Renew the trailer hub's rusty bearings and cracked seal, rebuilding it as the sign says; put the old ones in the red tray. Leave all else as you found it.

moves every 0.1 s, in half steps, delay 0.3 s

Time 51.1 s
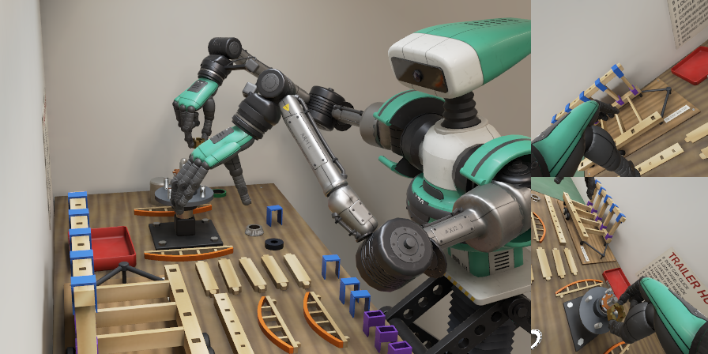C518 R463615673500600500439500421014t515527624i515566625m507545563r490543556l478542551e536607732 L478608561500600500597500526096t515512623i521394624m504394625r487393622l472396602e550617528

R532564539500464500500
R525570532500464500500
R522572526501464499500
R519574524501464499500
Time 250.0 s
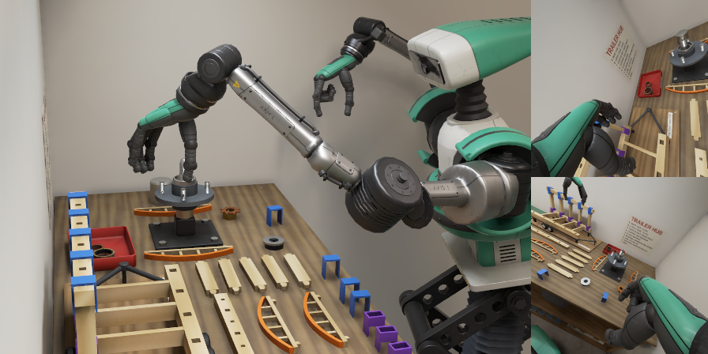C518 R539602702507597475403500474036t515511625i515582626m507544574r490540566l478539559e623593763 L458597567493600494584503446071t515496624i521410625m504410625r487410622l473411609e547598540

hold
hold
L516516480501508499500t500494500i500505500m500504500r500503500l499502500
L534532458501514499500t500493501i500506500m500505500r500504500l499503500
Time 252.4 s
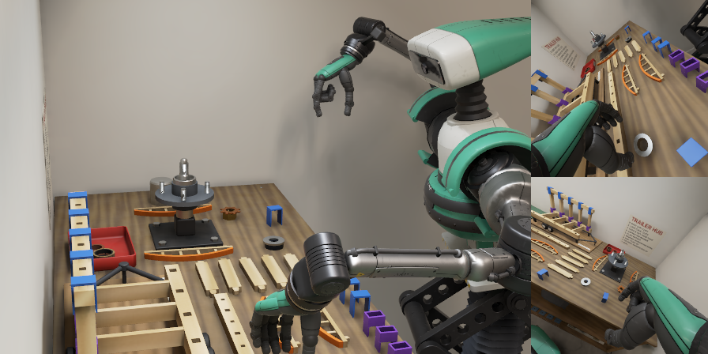C518 R539602702507597475403500474036t515511625i515582626m507544574r490540566l478539559e623593762 L513649502499600500542500409056t515488624i521418625m504418625r487417622l473415609e596608509

L500500500
hold
hold
hold
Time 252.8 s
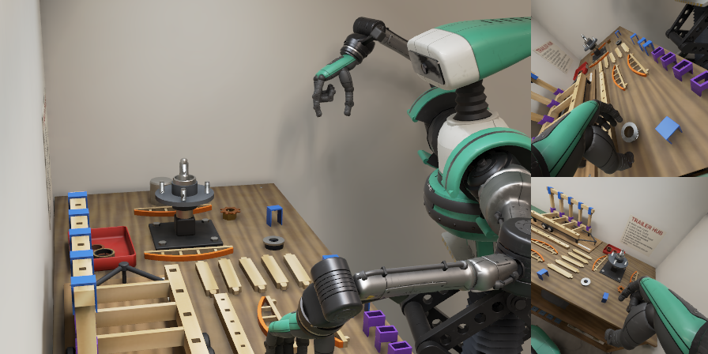C518 R539602702507597475403500474036t515511625i515582626m507544574r490540566l478539559e623593762 L517653497500600501535501406056t515488624i521418625m504418625r487417622l473415609e595609509

L495498517499500499500
L492498531
L494500527
L497500511
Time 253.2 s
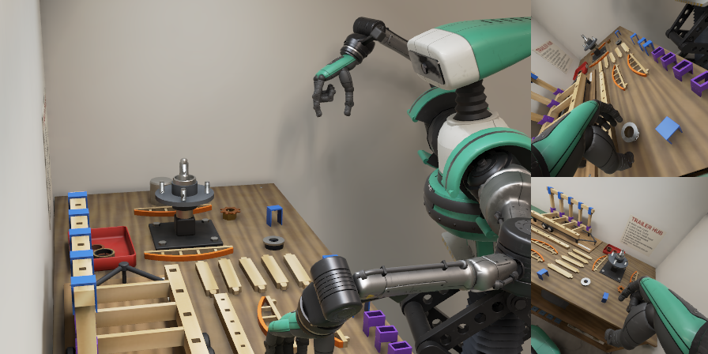C518 R539602702507597475403500474036t515511625i515582626m507544574r490540566l478539559e623593762 L517653497500600500535500406056t515488624i521418625m504418625r487417622l473415609e595609509

hold
hold
hold
hold
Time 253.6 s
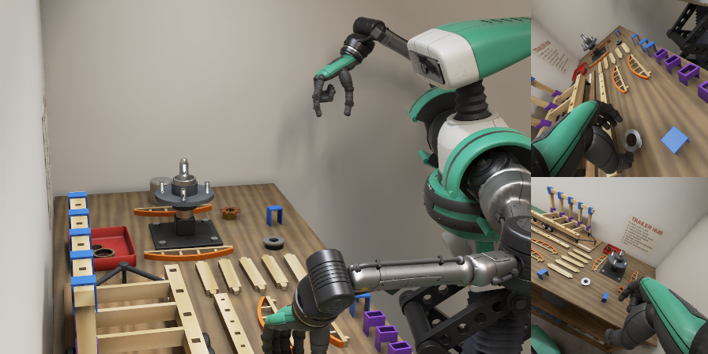C518 R539602702507597475403500474036t515511625i515582626m507544574r490540566l478539559e623593762 L516652502501600500535500406056t515488624i521418625m504418625r487417622l473415609e596608509

L500520500
L501540499
L501552499
L501544499
L500528500
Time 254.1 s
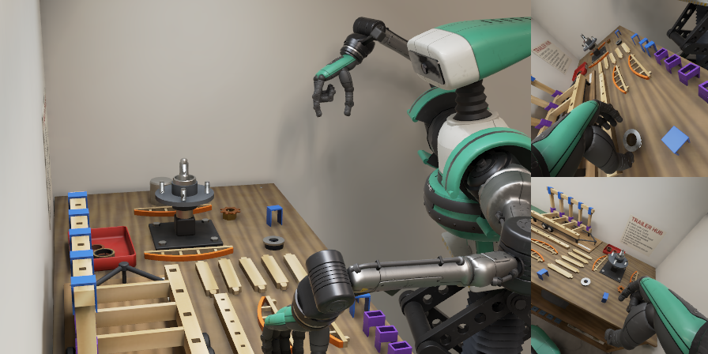C518 R539602702507597475403500474036t515511625i515582626m507544574r490540566l478539559e623593762 L516653502500600500535500406056t515488624i521418625m504418625r487417622l473415609e596609509

hold
hold
hold
Lt500495500i500505500m500505500r500505500l500505500
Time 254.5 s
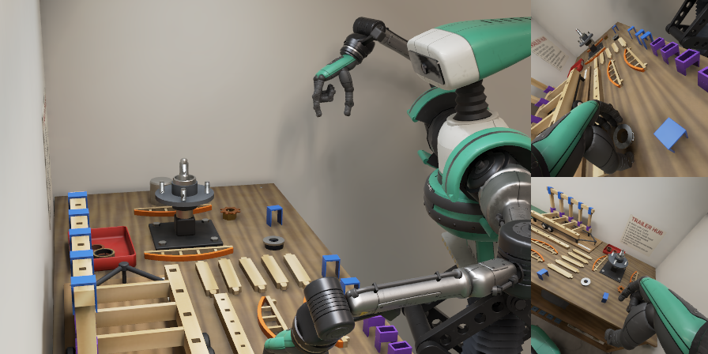C518 R539602702507597475403500474036t515511625i515582626m507544574r490540566l478539559e623593762 L516662501501600500535500406056t515488624i521418625m504418625r487417622l473415609e596610509

hold
Lt500495500i500505500m500505500r500505499l500505500
Lt500496500i500505500m500505500r500506499l500505500
Lt500496500i500505500m500505500r500505500l500506500
Li500505500m500505500r500505500
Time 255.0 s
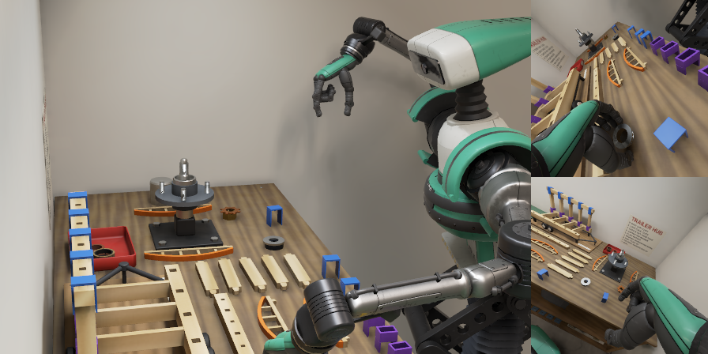C518 R539602702507597475403500474036t515511625i515582626m507544574r490540566l478539559e623593762 L516662501500600500535500406049t515485624i521421625m504421625r487421622l473419609e596610509

Lt500496500i500502500m500505500r500505500l500505500
Lt500501500i500499500m500505500r500505500l500505500
Lt500498500i500502500m500501500r500504500l500505500
Lt500492499i500505499m500501499
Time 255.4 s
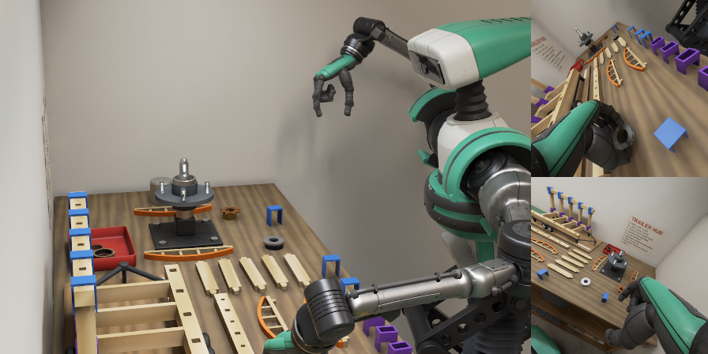C518 R539602702507597475403500474036t515511625i515582626m507544574r490540566l478539559e623593762 L516662501500600500535500406040t515482624i521426625m504427625r487427622l473424609e596610509

Lt501485498i500508499m500502499l500501500
Lt501484497m500503499
L500490500t501484497i499509499m500506499r500501500l500502500
L500470500i499510498r500502500l500503500
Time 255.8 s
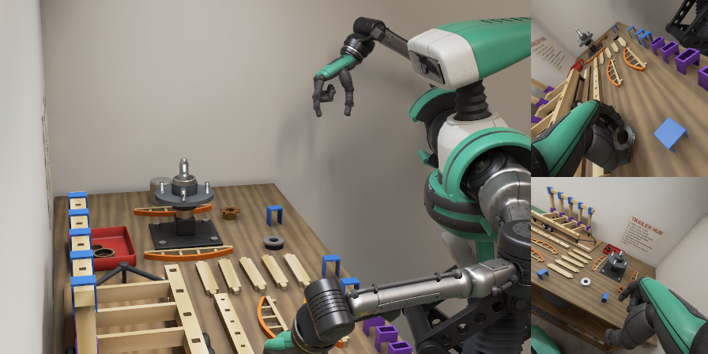C518 R539602702507597475403500474036t515511625i515582626m507544574r490540566l478539559e623593762 L516662501500600500535500406039t515482624i521427625m504428626r488432621l473429609e596610509

L497452506t501486497l500503500
L493446519499498501500
L485446539500496500500
L476446563500492500500
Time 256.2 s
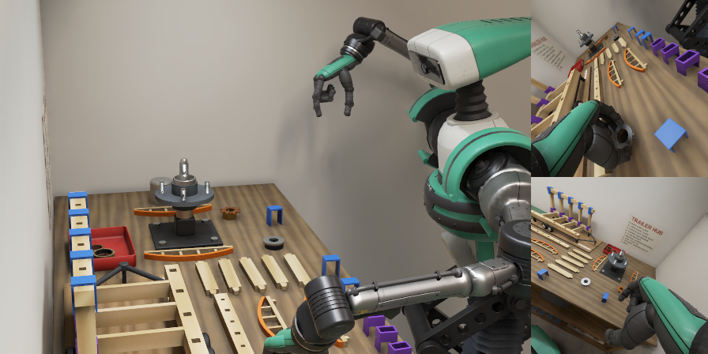C518 R539602702507597475403500474036t515511625i515582626m507544574r490540566l478539559e623593762 L516660501501600500535500406037t515479624i521427626m504428626r488433621l473431609e596609509

L468448583500490500500
L464456596500488500500
L462464601500488500500
L462470604501488501500
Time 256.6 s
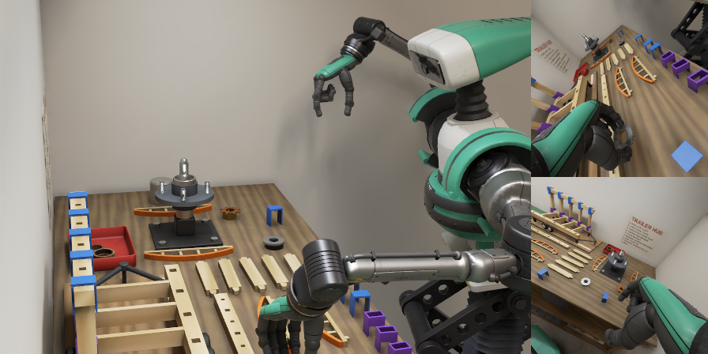C518 R539602702507597475403500474036t515511625i515582626m507544574r490540566l478539559e623593762 L513650508500600500538499407037t515480624i521427626m504429626r488434621l473432609e597608509

L462472604501488501500
L462472604501488501500e462516508
L460472603500488500500
L462472604500488500500
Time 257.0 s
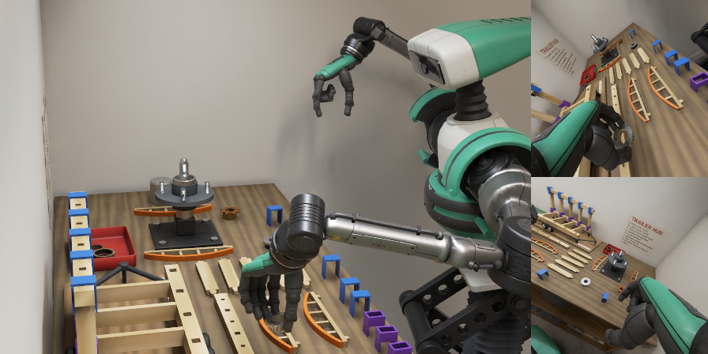C518 R539602702507597475403500474036t515511625i515582626m507544574r490540566l478539559e623593762 L507643525501600499544499410037t515480624i521427626m504429626r488434621l473432609e594609509

L462474604500488500500
L462474604501488501500t500486497
L462472604501490501500
L462472604501490501500
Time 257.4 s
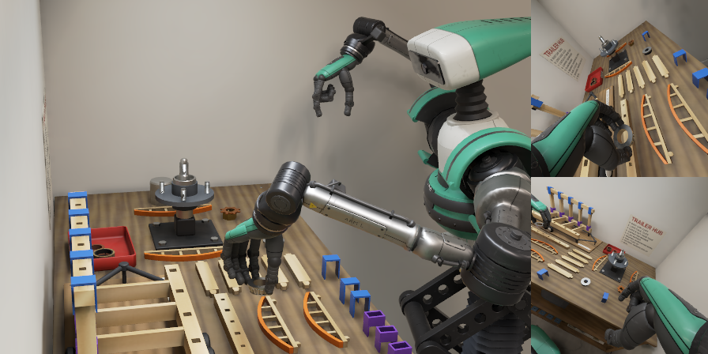C518 R539602702507597475403500474036t515511625i515582626m507544574r490540566l478539559e623593762 L498637549501600499552499415037t515480624i521427626m504429626r488434621l473432609e585613512

L460472603500488500500e427502541
L460474603500488500500
L462472604500488500500
L463474606501488501500
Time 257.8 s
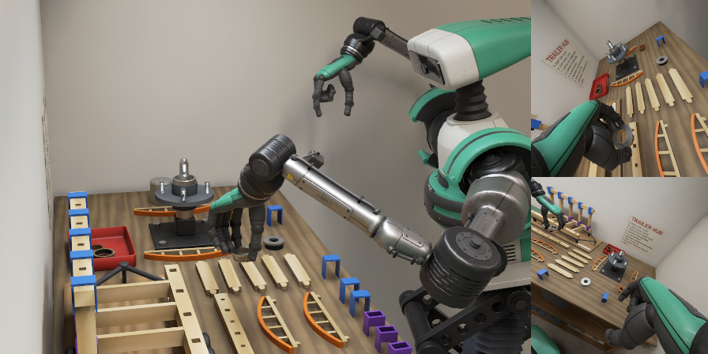C518 R539602702507597475403500474036t515511625i515582626m507544574r490540566l478539559e623593762 L490631569501600499559499419037t515480624i521427626m504429626r488434621l473432609e571617518

L462472604501488501500
L463472603500488503500
L463472603499488501500
L463472603500490500500
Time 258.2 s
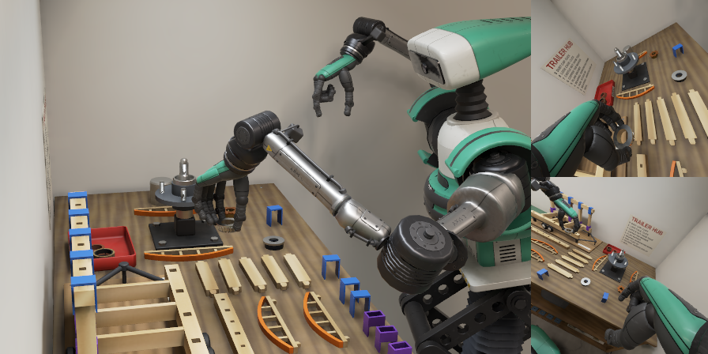C518 R539602702507597475403500474036t515511625i515582626m507544574r490540566l478539559e623593762 L483627588501600499564499423037t515480624i521427626m504429626r488434621l473432609e557617529

L462474604500490500500e450468579
L460472603501488501500
L460472603500488503500
L463474603500488503500
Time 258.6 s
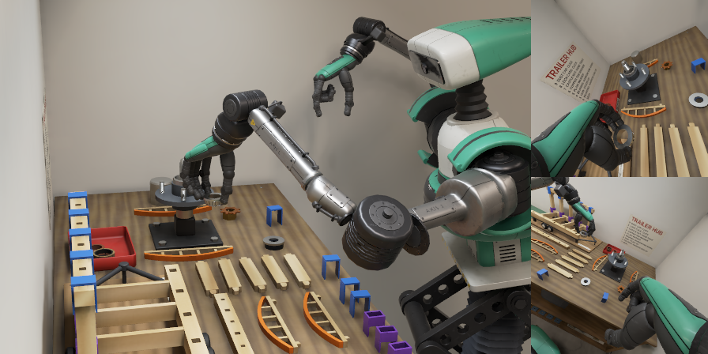C518 R539602702507597475403500474036t515511625i515582626m507544574r490540566l478539559e623593762 L476622608501600499571499429037t515480624i521427626m504429626r488434621l473432609e544613544

L462476604500488503500
L462478604501488501500
L462480604501488501500
L462484604500488500500
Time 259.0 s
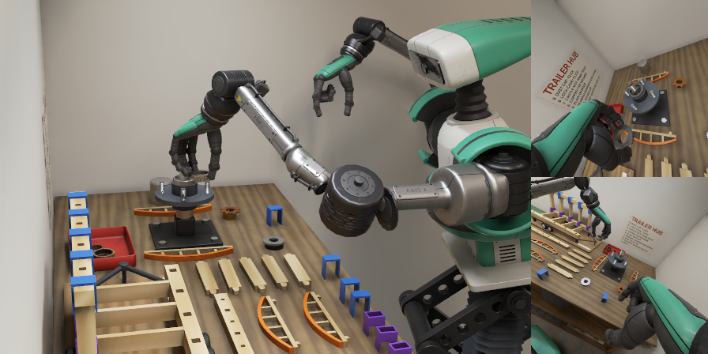C518 R539602702507597475403500474036t515511625i515582626m507544574r490540566l478539559e623593762 L467616632501600499576499435037t515480624i521427626m504429626r488434621l473432609e536606562

L464488593500490500500e516444617
L471492574500490503500e521448603
L480494544500490503500e523464569
L492496520
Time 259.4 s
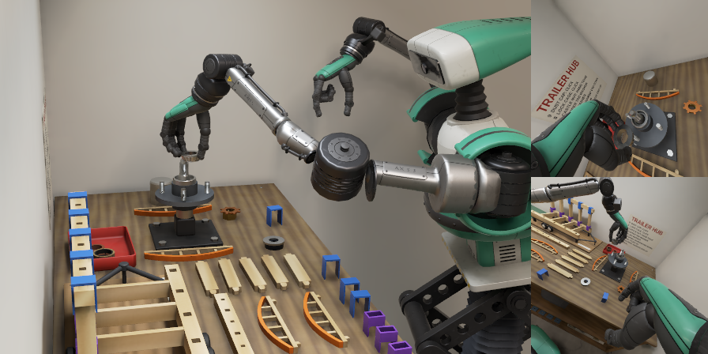C518 R539602702507597475403500474036t515511625i515582626m507544574r490540566l478539559e623593762 L459612653501600500582499442037t515480624i521427626m504429626r488434621l473432609e533597585

L496498502501498501500
hold
hold
hold
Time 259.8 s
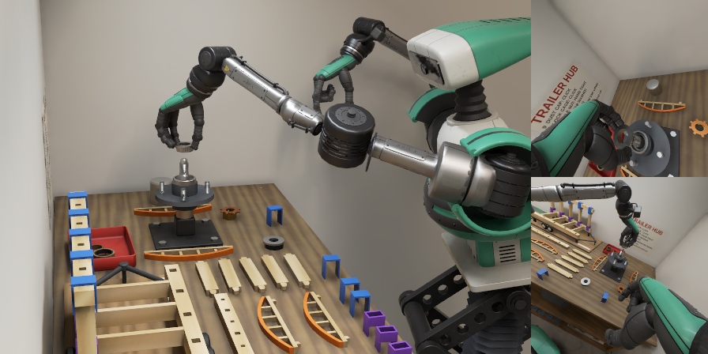C518 R539602702507597475403500474036t515511625i515582626m507544574r490540566l478539559e623594762 L455611664501600499585498447037t515480624i521427626m504429626r488434621l473432609e537589601

hold
L499512499
L499526499e495508482
L497536497e494508478
L499534499e494506480
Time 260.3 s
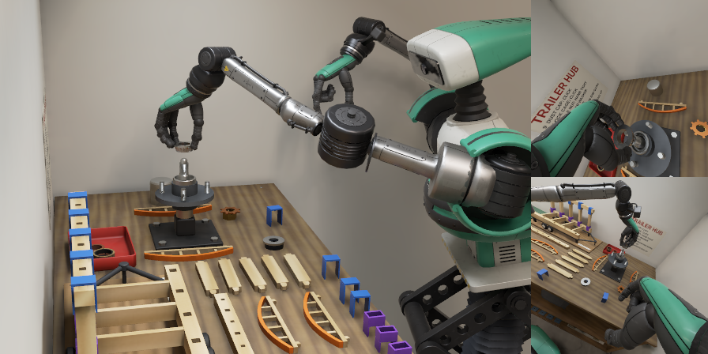C518 R539602702507597475403500474036t515511625i515582626m507544574r490540566l478539559e623594762 L455611664501600500585499447037t515480624i521427626m504429626r488434621l473432609e537590601

L499538499e495508479
L501538501e495510479
L499532499e497508483
L500524500
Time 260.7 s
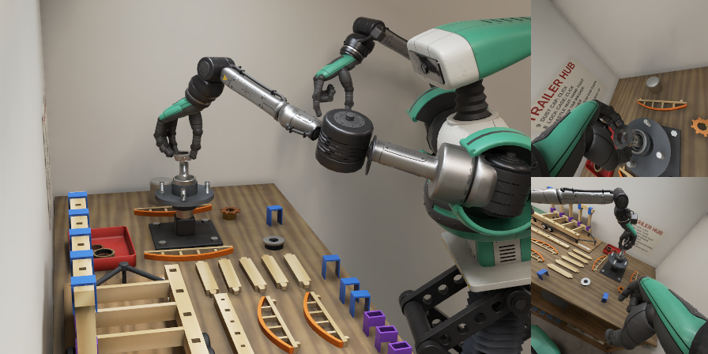C518 R539602702507597475403500474036t515511625i515582626m507544574r490540566l478539559e623593762 L454616663501600500585499447037t515480624i521427626m504429626r488434621l473432609e536591597

L501520499t500486497m501506497
L503516500
L500510500
hold
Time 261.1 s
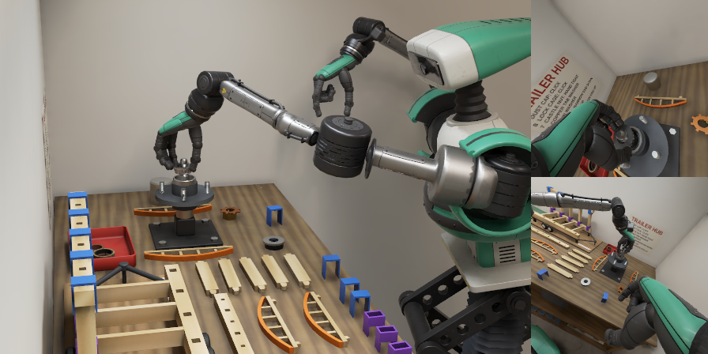C518 R539602702507597475403500474036t515511625i515582626m507544574r490540566l478539559e623594762 L454624663501600500585499447037t515480624i521427626m504429626r488434621l473432609e535593594

hold
hold
Lt500489498i500506499m500504499
Lt500496500i500502500m500501500
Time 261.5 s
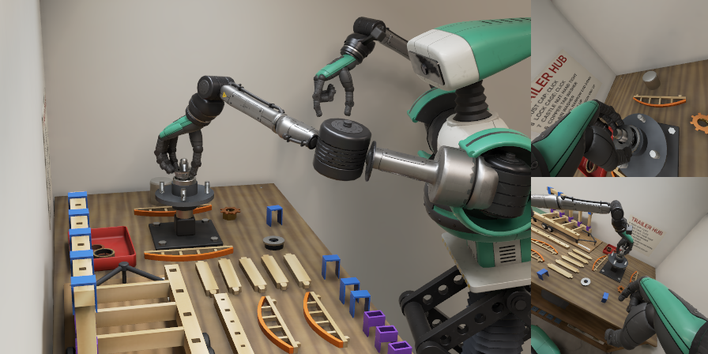C518 R539602702506597475403500474036t515511625i515582626m507544574r490540566l478539559e623594762 L454626663501600500585499447037t515481624i521428625m504429625r488434621l473432609e535594593

Lt500501500i500499500m500499500r500499500l500499500
Lt500501500i500499500m500499500r500498500l500498500
Lt500502500i500498500m500498500r500497500l500497500
Lt500502500i500498500m500497500r500497500l500497500
Lt500505500i500495500m500494500r500493500l500493500
Lt500503500m500494500r500489500l500490500
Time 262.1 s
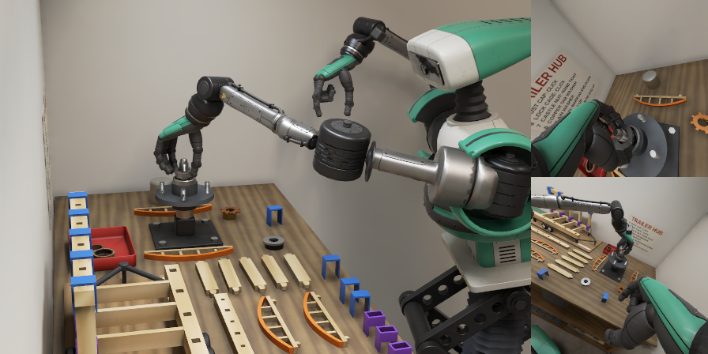C518 R539602702507597475403500474036t515511625i515582626m507544574r490540566l478539559e623594762 L454626663501600500585499447040t515483624i521426625m504428625r488433621l473431609e535594593

hold
Ll500494500
Lr500498500
Lt500499500
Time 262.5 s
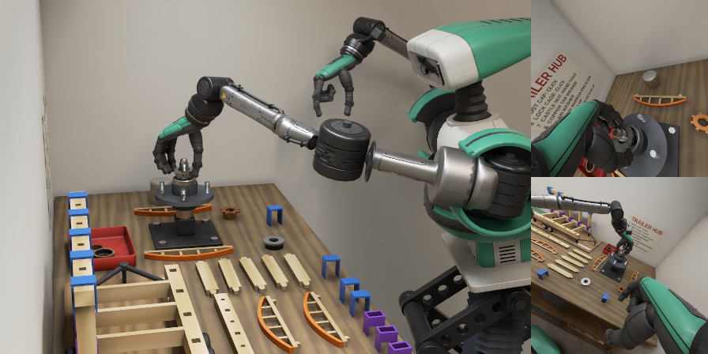C518 R539602702507597475403500474036t515511625i515582626m507544574r490540566l478539559e623594762 L454626663501600500585499447050t515486624i521422625m504422625r487424622l473422609e535594593

L503496500
L503484500
L503472500
L501476501
hold
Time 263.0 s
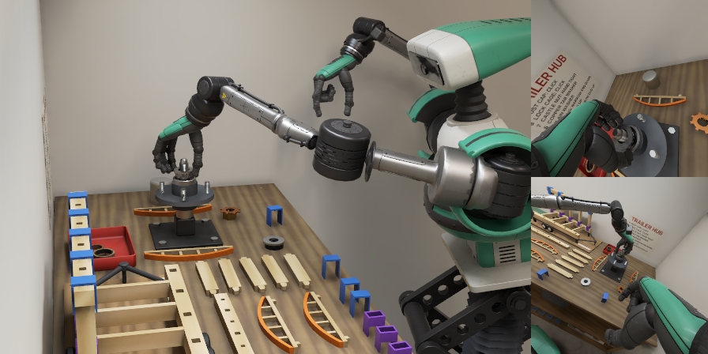C518 R539602702507597475403500474036t515511625i515582626m507544574r490540566l478539559e623594762 L455626663501600500585499447050t515486624i521421625m504421625r487420621l473418609e535594593

hold
hold
hold
hold
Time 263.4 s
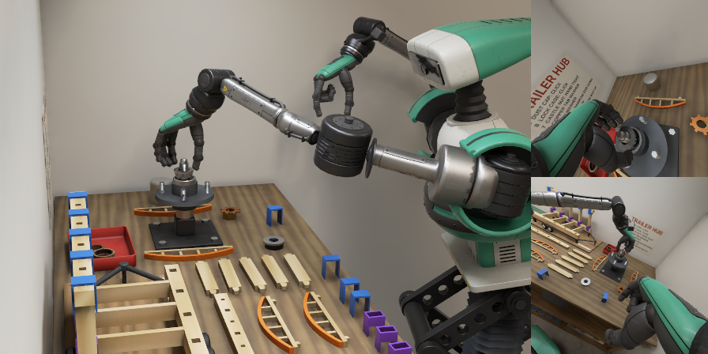C518 R539602702507597475403500474036t515511625i515582626m507544574r490540566l478539559e623594762 L455622664501600500585499447049t515486624i521421625m504421625r487420621l473418609e535592594

L500498497
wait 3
Lt500494500i500506500m500505500r500506500l500506500
Lt500489500i500511500m500511500r500511500l500511500
Lt500488500i500512500m500512500r500512500l500512500
Lt500499500i500501500m499500500r500505500l500506500
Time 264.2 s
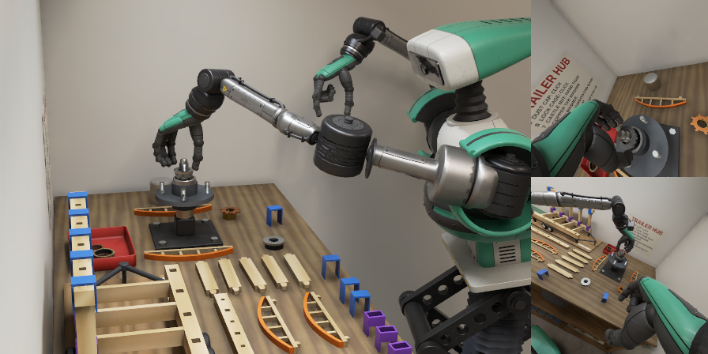C518 R539602702507597475403500474036t515511625i515582626m507544574r490540566l478539559e623594762 L455622663501600500585499447049t515486624i521421625m504421625r487420621l473418609e535592594

Lt501494499i500503499m500501500r500504500l500504500
Lt500498500i500503500m500503500
hold
Lt500501500i500499500m500501500
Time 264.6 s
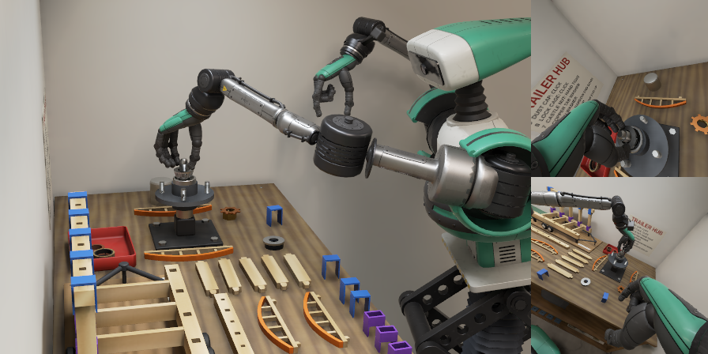C518 R539602702507597475403500474036t515511625i515582626m507544574r490540566l478539559e623594762 L455622663501600500585499447029t515475624i521432626m504431625r487432622l473430609e535592594

Lt500494499i500503499m500501500
Lt500498500i500501500m500501500
L501506499t500497500i500503500
L503516500t501493498i500504499m500503499
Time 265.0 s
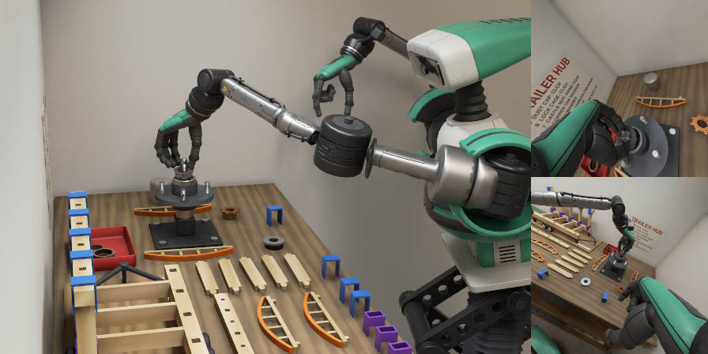C518 R539602702507597475403500474036t515511625i515582626m507544574r490540566l478539559e623594762 L455622663501600500585499447025t515473624i521434625m504433625r487434622l473432609e535592594

L501526499t500501500i500499500m500501500
L501532501
L500542500t500504502m500499501
L497550500t499505502i500498501
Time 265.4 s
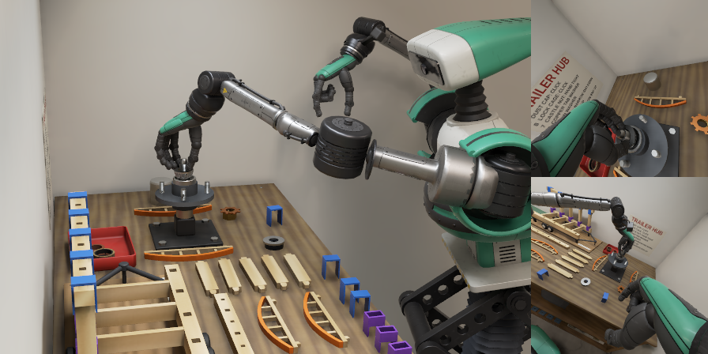C518 R539602702507597475403500474036t515511625i515582626m507544574r490540566l478539559e623594762 L455623663500600500585500447018t515469623i521436625m504435625r487434622l473432609e535593593

L497546500
L499538499t499506501i500497501m500498501
Lm500498501
Lt500508502i500497501m500498501
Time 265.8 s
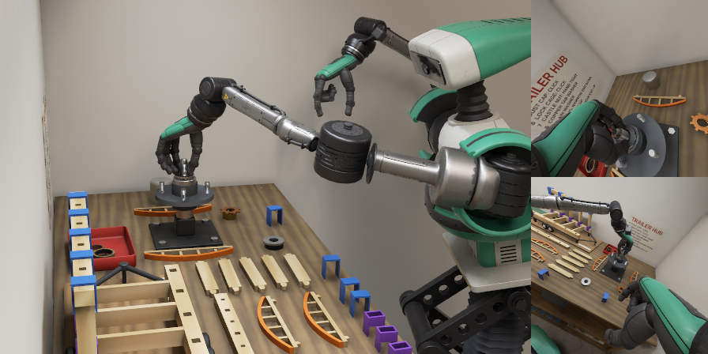C518 R540602702506597475403500474036t515511625i515582626m507544574r490540566l478539559e623594762 L455626663499600501585501447017t515469624i521436625m504436625r487434622l473432609e534595592

Lt500509502
L497534500
L497514500t499510503i500496502
L497488500t499511503m500497502
L496462499t499510502e509470517
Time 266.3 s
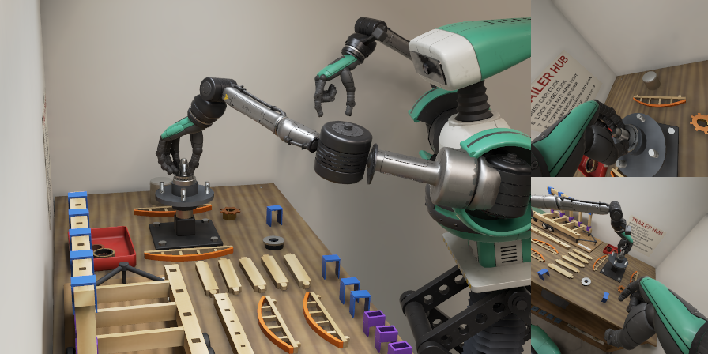C518 R540602702506597475403500474036t515511625i515582626m507544574r490540566l478539559e623594762 L455626663499600501585501447018t515468623i521436625m504435625r487434622l473432609e534595592

L500438494t500499499m500499500
L518440473501498501500t501495498i500502499m500501499
L534458444503496500500t501494499m500502499
L542474415506494497500i500502499
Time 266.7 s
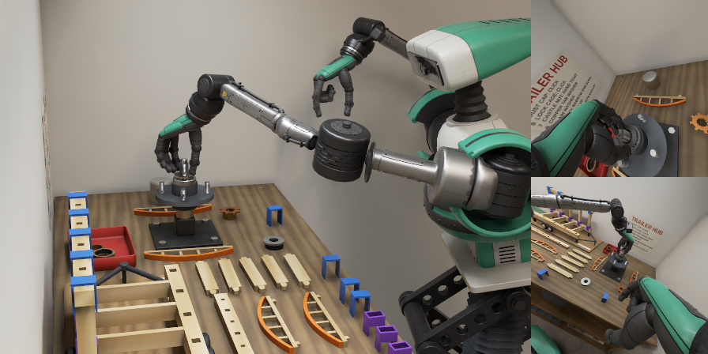C518 R539602702507597475403500474036t515511625i515582626m507544574r490540566l478539559e623594762 L454624663501600500585499447030t514478626i521432627m504433626r487434622l473432609e535593593

L548482403507492496500t500498500e509496365
L554488397507490496500e521500365
L557486397507490496500e529500376
L557486397507490496500e537506386
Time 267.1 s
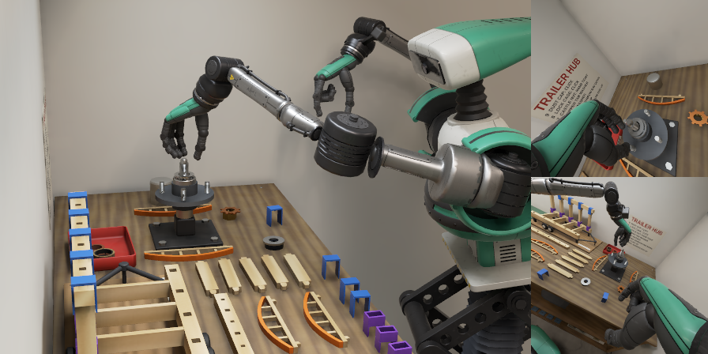C518 R539602702507597475403500474036t515511625i515582626m507544574r490540566l478539559e623593762 L460614654501600502586500449023t515472625i521434626m504434625r487434622l473432609e535589580

L557486397507492496500e544510393
L557488397507492496500e550510401
L555486395507492496500
L555486395507490496500
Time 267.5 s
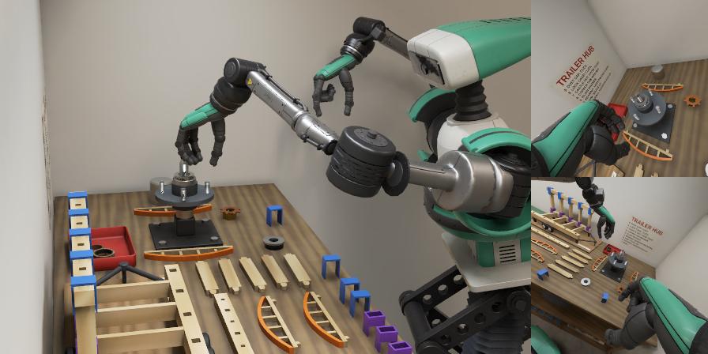C518 R539602702507597475404500474036t515511625i515582626m507544574r490540566l478539559e623593762 L470611634502600507589501455022t515472625i521435626m504435625r487434622l473432609e540589555

L555488398508490494500
L555488398508492494500
L555488398507492496500
L555486395507492496500
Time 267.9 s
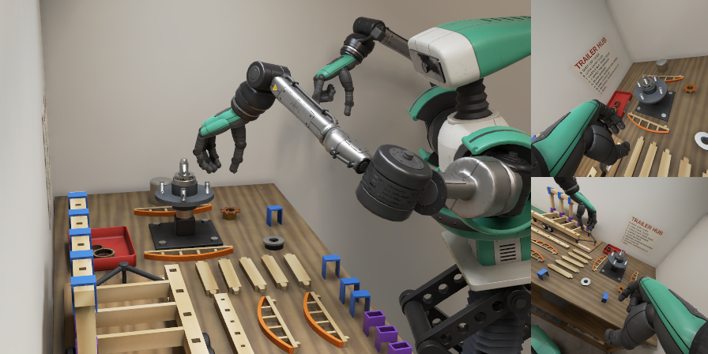C518 R539602702507597475404500474036t515511625i515582626m507544574r490540566l478539559e624593762 L482609614503599512592502461022t515472625i521435626m504435625r487434622l473432609e551592535

L555486395507490496500
L557486397507490496500
L554488402507492496500
L545490418507492496500
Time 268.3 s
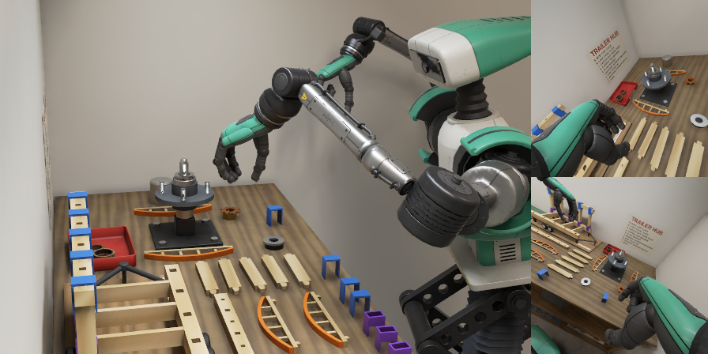C518 R539602702507597475403500474036t515511625i515582626m507544574r490540566l478539559e624593762 L492606594505598518594502466022t515472625i521435626m504435625r487434622l473432609e566596521

L531492438507492496500
L518494467
hold
L500500500499500499500
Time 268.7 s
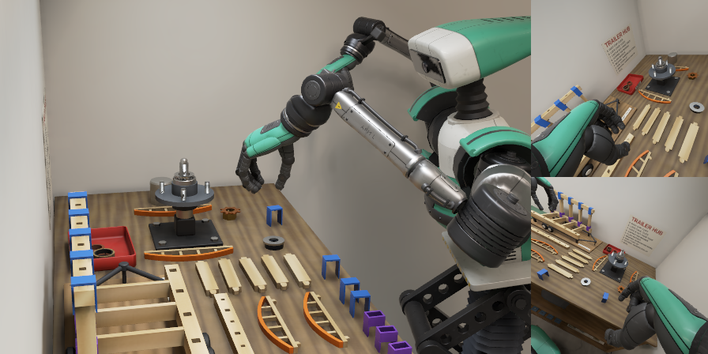C518 R539602702507597475404500474036t515511625i515582626m507544574r490540566l478539559e624593762 L503604575505597523596501473022t515472625i521435626m504435625r487434622l473432609e583599513

hold
L500500500
Ri500501500m500500501
Rt500495501i501507501m499500512r500499505l501500501
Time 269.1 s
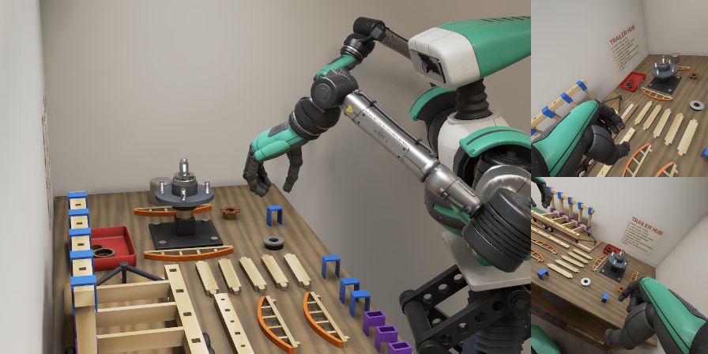C518 R539602702507597475403500474036t515511625i515582626m507544574r490540566l478539559e624593762 L505603571506597525597500475022t515472625i521435626m504435625r487434622l473432609e587599511

Rt500486500i503516500m498510532r499501526l501498515
Rt500480499i505520499m498539547r497527550l499510538
Rt500482498i505516498m498559537r497556549l494542547
Rm500545518r499557529l492562528
